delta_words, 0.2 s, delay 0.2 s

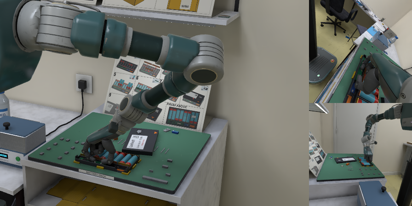R -147 659 1229, -2 100 -2, -94 -1 34, 10, tips 17 29 107, 18 63 108, 6 45 63, -10 43 56, -22 42 51. Base. Camera 677, 2 34 94, 100 -4 0

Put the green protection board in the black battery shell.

R right 0 tipaway 0 open 4t499496500i499503500m500500500r500499500l500500500 B500500500
